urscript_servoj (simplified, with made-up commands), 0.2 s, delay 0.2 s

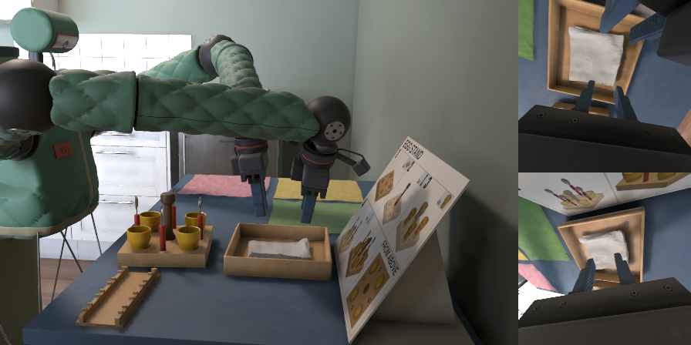R joints 111 44 -114 78 -52 84 20, 883 -308 124, -18 32 -93, 12 -93 -34, 35. L joints 115 -9 -112 70 113 -78 80, 790 -317 127, 14 8 -99, 13 -99 -6, 36. Torso joints 461. Base. Camera 993 -1277 419, -21 95 -22, 98 22 2
right: servoj([1.9427, 0.7637, -1.9916, 1.3698, -0.9148, 1.4661, 0.3501])
right: rq_move(173)
left: servoj([2.0034, -0.1590, -1.9504, 1.2253, 1.9689, -1.3608, 1.3927])
left: rq_move(172)
set_torso([0.461])
set_base([0.000, 0.000, 0.0000])

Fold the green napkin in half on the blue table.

right: servoj([1.9870, 0.7107, -2.0368, 1.4117, -1.0135, 1.4288, 0.3910])
right: rq_move(161)
left: servoj([2.0168, -0.0533, -1.9446, 1.3546, 1.9836, -1.3356, 1.3943])
left: rq_move(165)
set_base([0.000, 0.000, -0.0001])
